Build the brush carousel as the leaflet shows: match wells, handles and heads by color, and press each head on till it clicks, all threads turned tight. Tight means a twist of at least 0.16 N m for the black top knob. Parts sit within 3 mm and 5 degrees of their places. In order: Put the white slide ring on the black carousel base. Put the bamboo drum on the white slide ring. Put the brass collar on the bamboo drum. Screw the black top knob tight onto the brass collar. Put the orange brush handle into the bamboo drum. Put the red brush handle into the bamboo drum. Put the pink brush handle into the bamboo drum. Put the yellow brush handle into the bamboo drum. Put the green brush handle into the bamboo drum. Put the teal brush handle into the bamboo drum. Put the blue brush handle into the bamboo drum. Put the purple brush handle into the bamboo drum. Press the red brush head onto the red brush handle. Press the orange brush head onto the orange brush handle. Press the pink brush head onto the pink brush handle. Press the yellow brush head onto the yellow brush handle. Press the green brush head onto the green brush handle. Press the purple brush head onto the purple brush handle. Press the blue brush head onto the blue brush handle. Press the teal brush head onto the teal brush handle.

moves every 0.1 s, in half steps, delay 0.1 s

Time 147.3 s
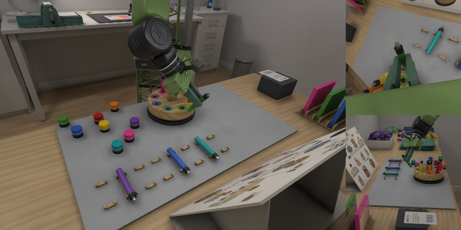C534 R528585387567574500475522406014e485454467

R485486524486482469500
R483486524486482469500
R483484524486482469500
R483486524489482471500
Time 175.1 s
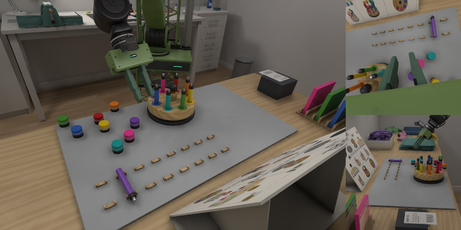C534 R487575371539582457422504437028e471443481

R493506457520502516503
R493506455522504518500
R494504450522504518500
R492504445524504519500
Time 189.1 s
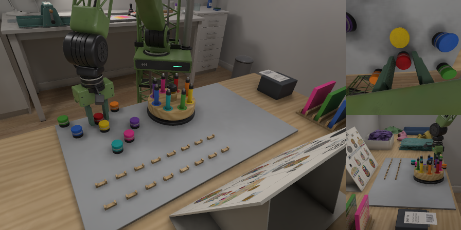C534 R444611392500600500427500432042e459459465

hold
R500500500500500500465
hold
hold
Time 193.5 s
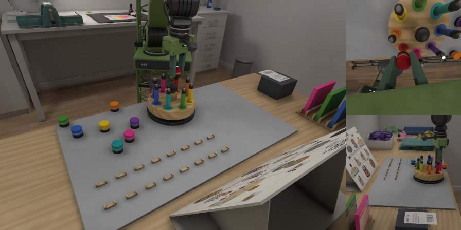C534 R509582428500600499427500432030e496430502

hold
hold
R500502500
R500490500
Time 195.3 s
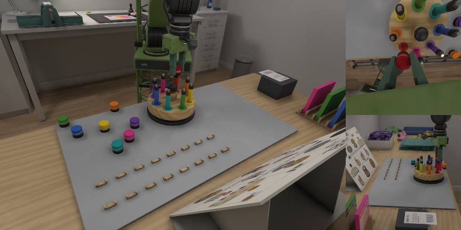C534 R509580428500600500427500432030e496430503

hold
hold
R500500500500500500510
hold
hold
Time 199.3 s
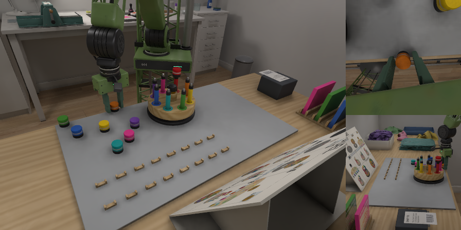C534 R453611412500600500427500432042e463450473

R500500500500500500460
R500500500500500500460
R500500500500500500460
R500500500500500500468
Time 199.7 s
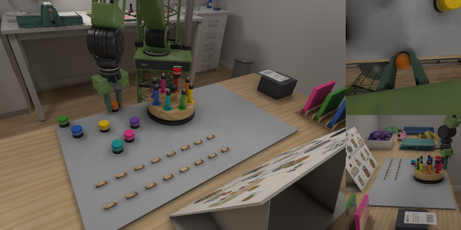C534 R453611412500600500427500432031e463451473

hold
hold
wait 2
R502476500
R508452501
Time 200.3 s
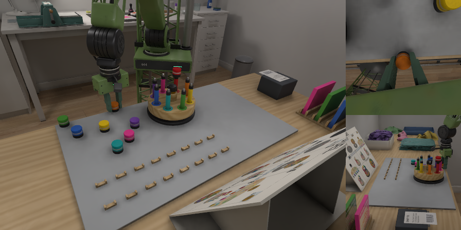C534 R453611412500600500427500432030e463451473

R529436505
R551432506
R565426509
R570424510
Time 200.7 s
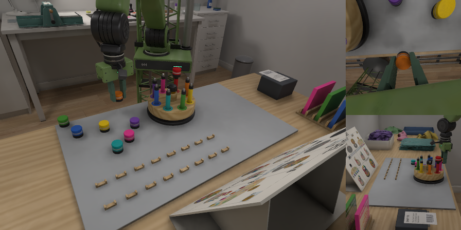C534 R459598412500600500427500432030e469443482

R574426512
R574428512
R574428512
R576432512
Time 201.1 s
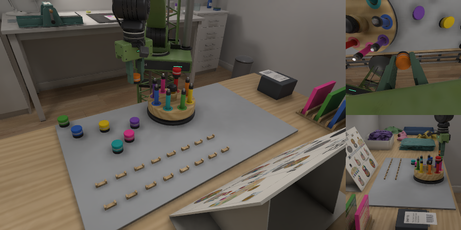C534 R475581415500600500427500432030e479434494

R584448513
R594468512
R600480513
R600482515
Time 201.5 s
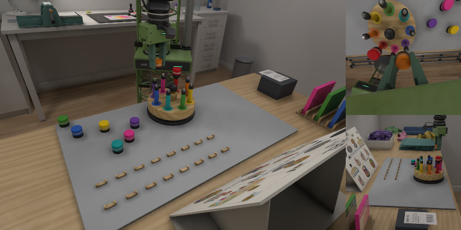C534 R494570418500600500427500432030e488429504

R594486516
R582490513
R553502508
R527514503
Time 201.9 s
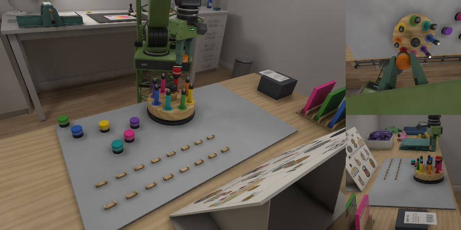C534 R515566421500600500427500432030e498428507

R510514499
R504506500
hold
hold
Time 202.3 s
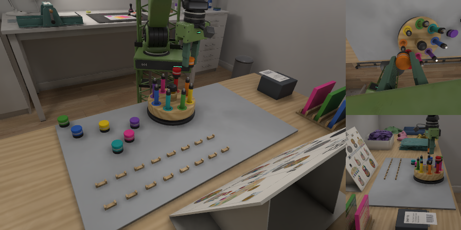C534 R519569421500600500427500432030e500429506

hold
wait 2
R500516502
R500534502
R500540498
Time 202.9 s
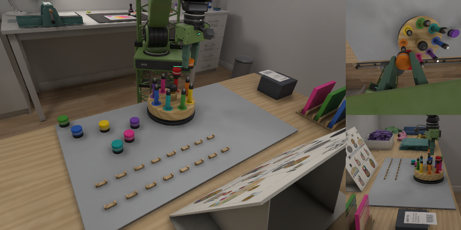C534 R519571422500600500427500432030e500429505

R500538498
R500532500
R500524502
R500518500
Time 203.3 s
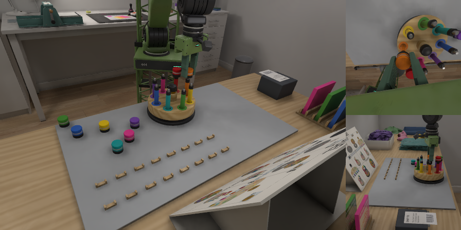C534 R519579421500600500427500432030e501432500

R500518498
R500518500
R500520500
R500514500
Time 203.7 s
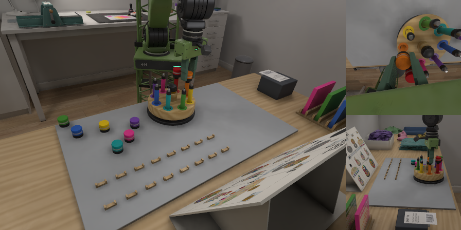C534 R519582421500600500427500432030e502433498

hold
hold
R500502500
R500490500
R500480500
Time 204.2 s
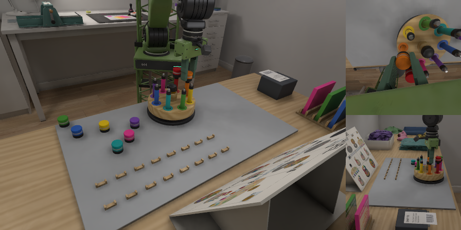C534 R519581421500600500427500432030e501433498

R500476500
R500484500
R500492500
hold
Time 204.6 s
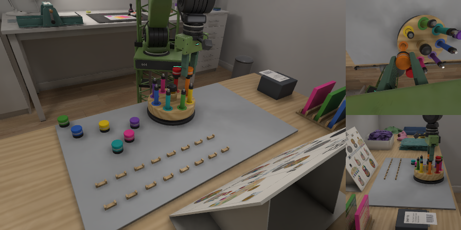C534 R519578421500600500427500432030e501432500

hold
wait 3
R500508500
R500516500
R500520500
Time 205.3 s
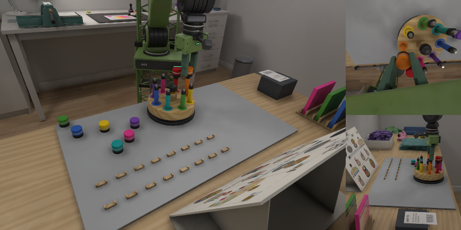C534 R519578421500600500427500432030e501432500

R500516500
R500508500
R500502500
hold
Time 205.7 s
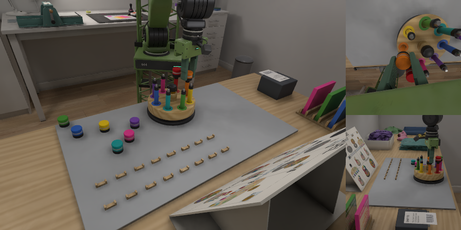C534 R519581421500600500427500432030e501433498

hold
R500500500500500500510
hold
hold
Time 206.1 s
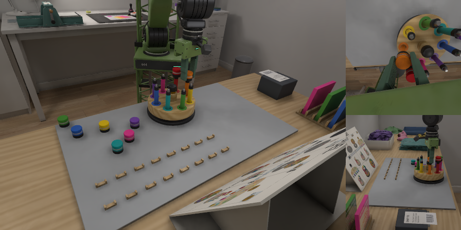C534 R519581421500600500427500432037e501433498

hold
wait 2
R500478500
R498456496500498500500
R484444484500490500500
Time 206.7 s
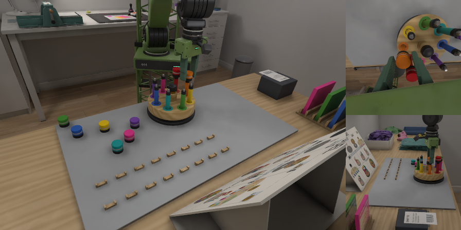C534 R519579421500600500427500432040e501432499

R468444465500480502503
R454450451500472500503
R449464443500466500500
R447486440500464500500
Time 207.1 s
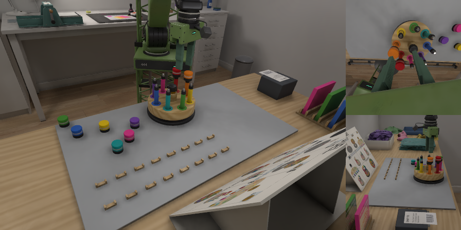C534 R512567415500600500437500422043e497430502

R447502442500464500500
R445524442500466500500
R447542440500466500503
R447554440500464500500
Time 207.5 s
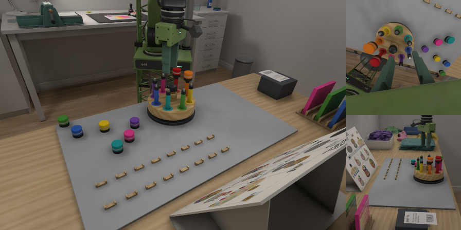C534 R502566403500600500458500409043e491435493

R445558442498464500500
R445562442498466500500
R447560442498466502503
R447562442500464502500
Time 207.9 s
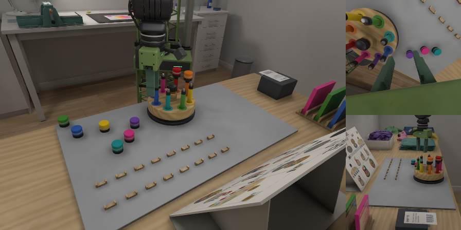C534 R490578390500600500485500401046e485445479

R447560444500466500500
R452558447498468500500
R459552454498472500500
R475542473500484500500
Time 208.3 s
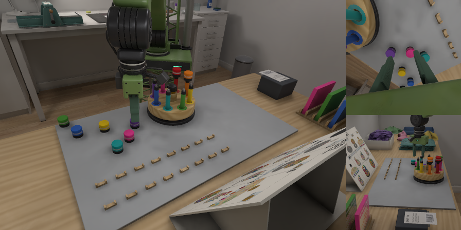C534 R478592377500600501511501401049e479457465

R489530489500494500500
R498516498498498500500
R498508500
R500504500
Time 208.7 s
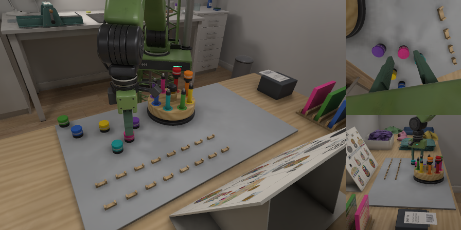C534 R473600372500600500523500403049e477462459

hold
hold
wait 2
R500512500500500500497
R500526500500500500495
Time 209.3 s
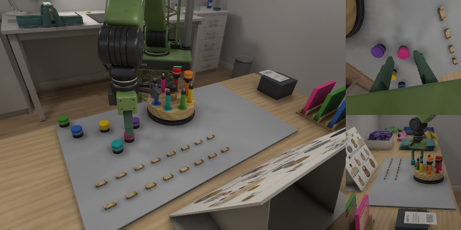C534 R473601372500600500522500403049e477462459

R500534498
R500532500
R500530500
R500524500
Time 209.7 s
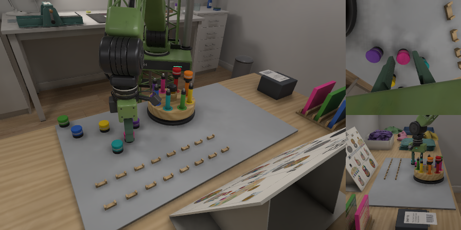C534 R473608372500600500522500403044e477465456

R500514500
R500504500500500500497
hold
R500500500500500500460
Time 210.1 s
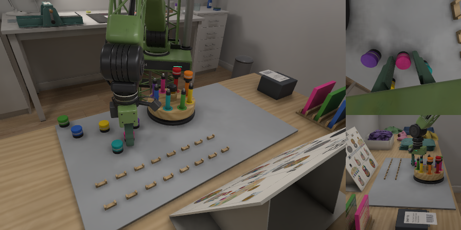C534 R473611372500600500522500403043e477467455

R500500500500500500460
hold
hold
hold
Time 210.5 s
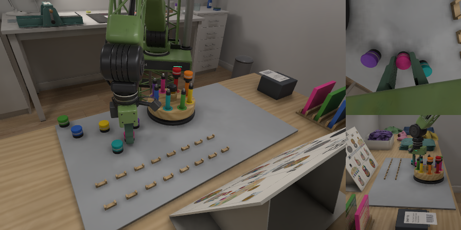C534 R473611371500600500522500403030e477467454

hold
R500480502
R503458506
R508438521
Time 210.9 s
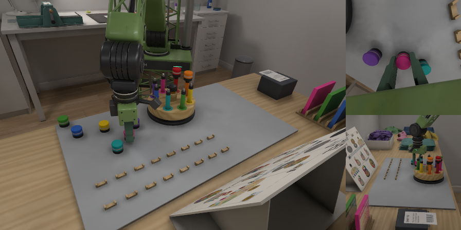C534 R473608372500600500522500403030e477466455

R516432538
R522426552
R524426556
R527428559
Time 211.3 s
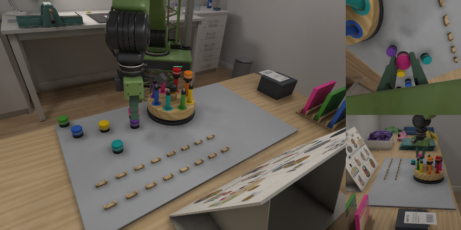C534 R476595379500600500522500403030e479455466

R527428561
R527432563
R528436567
R532446573
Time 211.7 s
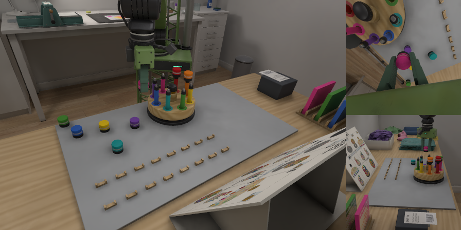C534 R483577395500600500522500403030e482442482

R535456579
R536468585
R536478587
R535484579
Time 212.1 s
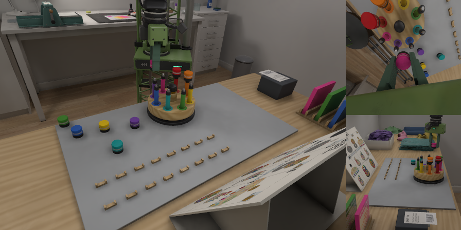C534 R490569410500600500522500403030e486431499

R530490567
R519502546
R508514521
R503512506
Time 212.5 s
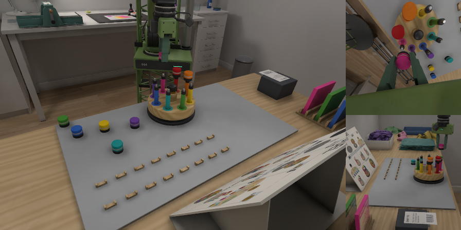C534 R496567426500600500523500403030e489426510

R502506504
hold
hold
hold
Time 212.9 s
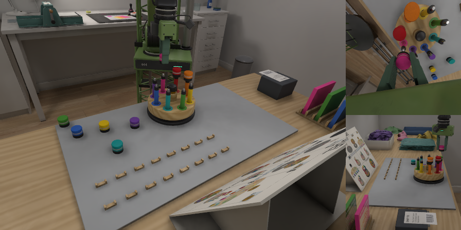C534 R497569426500600500522500403030e489426510

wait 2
R500516500
R500532500
R500540498
R500538500
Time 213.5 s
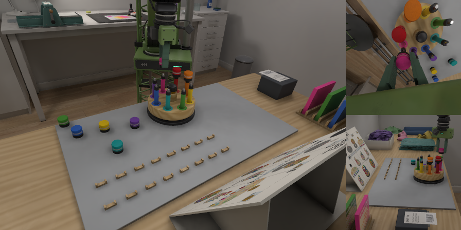C534 R497573426500600500522500403030e489427508

R500532500
R500524500
R500518500
R500518500
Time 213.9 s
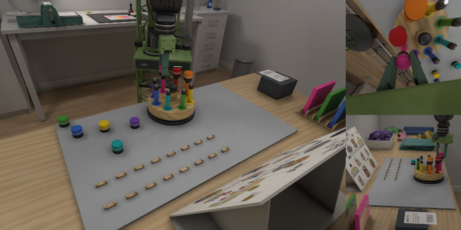C534 R497579426500600500522500403030e490430503

R500518500
R500520500
hold
R500514500
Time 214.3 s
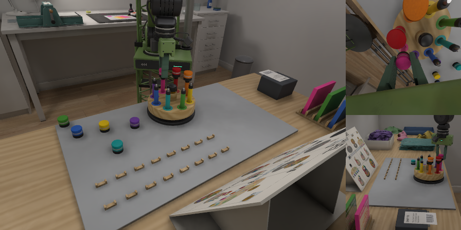C534 R497582426500600500522500403030e490431501

hold
hold
R500502500
R500490500
R500480500
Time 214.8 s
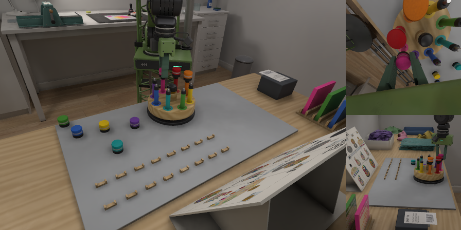C534 R497581426500600500522500403030e490430501

R500476500
R500484500
R500492500
hold
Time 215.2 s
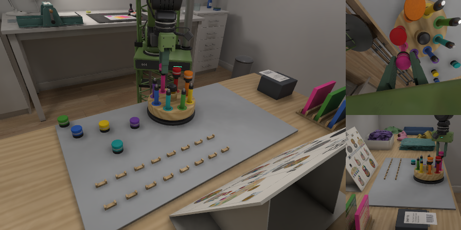C534 R497577426500600500522500403030e490429504

hold
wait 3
R500508500
R500516500
R500518498
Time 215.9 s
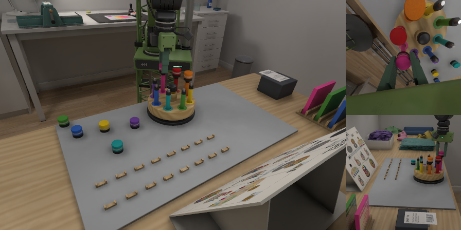C534 R497578426500600500522500403030e490429504

R500516500
R500510500
hold
hold
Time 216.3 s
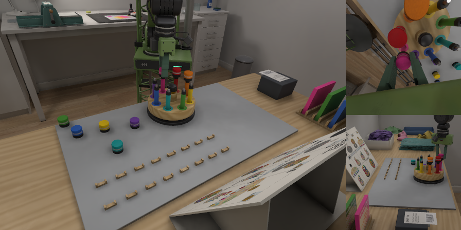C534 R497581426500600500522500403030e490430501

R500500500500500500510
hold
hold
hold
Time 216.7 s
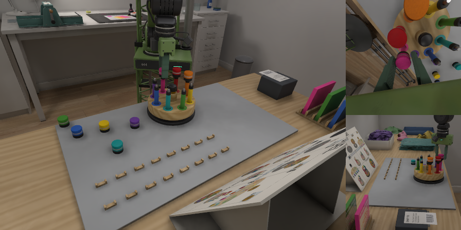C534 R497581426500600500522500403040e490430501

hold
hold
R500478500
R498458496500498500500
R480450482500490500500
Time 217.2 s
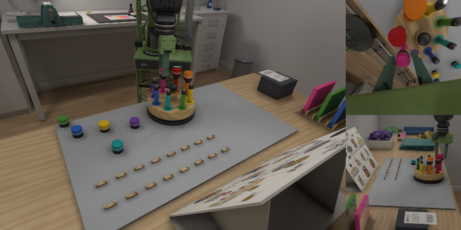C534 R496578426500600500523500403040e490430503

R462456464500480500503
R448470450500472500500
R441488442500466500503
R437512437500464500500
